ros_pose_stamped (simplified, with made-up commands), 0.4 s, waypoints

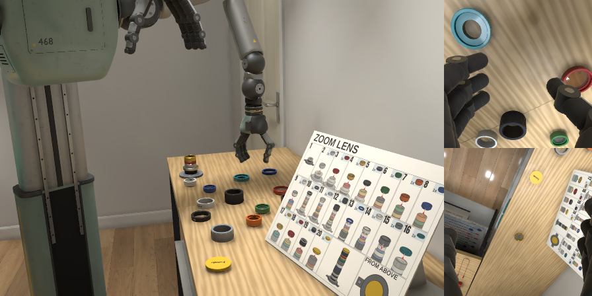R 515 45 1348, 0 0 -100, 0 100 0, 126, tips 0 -75 145, 23 74 147, 0 74 147, -23 74 147. L 197 573 951, 0 -1 -100, 93 37 0, 61, tips 0 40 145, 23 -38 146, 0 -39 147, -23 -38 147. Base. Camera 1298 -455 1363, -76 61 -24, 64 77 -5
right_pose: {position: {x: 0.5146, y: 0.0448, z: 1.3481}, orientation: {x: 0.000, y: -1.000, z: 0.001, w: 0.001}}
right_gripper: {position: 0.1261}
right_thumb: {thumb_x: 0.0000, thumb_y: -0.0753, thumb_z: 0.1451}
right_index: {index_x: 0.0230, index_y: 0.0736, index_z: 0.1467}
right_middle: {middle_x: 0.0000, middle_y: 0.0736, middle_z: 0.1467}
right_ring: {ring_x: -0.0230, ring_y: 0.0736, ring_z: 0.1467}
left_pose: {position: {x: 0.1966, y: 0.5728, z: 0.9510}, orientation: {x: 0.561, y: 0.828, z: -0.004, w: 0.002}}
left_gripper: {position: 0.0606}
left_thumb: {thumb_x: 0.0000, thumb_y: 0.0398, thumb_z: 0.1447}
left_index: {index_x: 0.0230, index_y: -0.0384, index_z: 0.1463}
left_middle: {middle_x: 0.0000, middle_y: -0.0385, middle_z: 0.1469}
left_ring: {ring_x: -0.0230, ring_y: -0.0382, ring_z: 0.1467}
base: {forward: 0.0000, left: 0.0000, turn_left: 0.000}

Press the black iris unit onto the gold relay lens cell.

right_pose: {position: {x: 0.5146, y: 0.0451, z: 1.3479}, orientation: {x: 0.000, y: -1.000, z: 0.000, w: 0.001}}
left_pose: {position: {x: 0.3524, y: 0.6223, z: 0.9312}, orientation: {x: 0.560, y: 0.828, z: -0.002, w: 0.002}}
left_gripper: {position: 0.0607}
left_thumb: {thumb_x: 0.0000, thumb_y: 0.0401, thumb_z: 0.1448}
left_middle: {middle_x: 0.0000, middle_y: -0.0388, middle_z: 0.1469}
left_ring: {ring_x: -0.0230, ring_y: -0.0381, ring_z: 0.1466}
base: {forward: 0.0001, left: 0.0000, turn_left: 0.000}
